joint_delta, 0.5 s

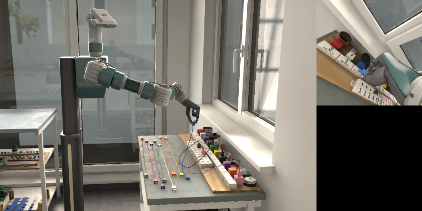R joints 71 9 -86 80 30 -86 69, 618 67 946, 4 -22 -97, 100 0 4, 4, tips 18 34 124, 16 61 126, 7 45 64, -10 43 57, -22 42 52. Torso joints 766. Base. Camera 187 -1806 1434, 11 97 -20, 99 -11 1

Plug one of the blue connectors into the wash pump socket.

R508382451213477562366496t501515495i503484495m500500500r500500499l501500499 B500500500
